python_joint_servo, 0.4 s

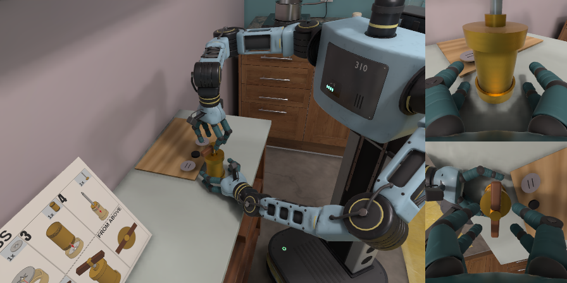R joints 82 49 -83 111 85 -94 123, 440 -174 163, 0 -2 -100, 48 -88 1, 45, tips 19 -31 131, 19 31 131, -19 31 131, -19 -31 131. L joints 50 17 -97 75 18 19 123, 435 -162 31, 18 -97 -18, -98 -18 0, 95, tips 19 56 131, 19 -55 131, -19 -52 133, -19 53 132. Torso joints 707. Base. Camera 672 512 694, -26 -76 -60, -93 36 -6
right.servo_j([1.426, 0.852, -1.441, 1.943, 1.480, -1.641, 2.150])
right.gripper.move(0.045)
right.move_thumb(0.019, -0.031, 0.131)
right.move_index(0.019, 0.031, 0.131)
right.move_middle(-0.019, 0.031, 0.131)
right.move_ring(-0.019, -0.031, 0.131)
left.servo_j([0.867, 0.303, -1.691, 1.306, 0.310, 0.331, 2.148])
left.gripper.move(0.095)
left.move_thumb(0.019, 0.056, 0.131)
left.move_index(0.019, -0.055, 0.131)
left.move_middle(-0.019, -0.052, 0.133)
left.move_ring(-0.019, 0.053, 0.132)
torso.move(0.707)
base.move(0.000, 0.000, 0.000)

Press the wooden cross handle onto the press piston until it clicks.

right.servo_j([1.530, 0.894, -1.369, 2.029, 1.617, -1.752, 2.203])
left.servo_j([0.899, 0.540, -1.706, 1.543, 0.309, 0.336, 2.147])
left.gripper.move(0.096)
left.move_thumb(0.019, 0.057, 0.131)
left.move_index(0.019, -0.056, 0.131)
left.move_middle(-0.019, -0.055, 0.131)
left.move_ring(-0.019, 0.055, 0.132)
torso.move(0.705)
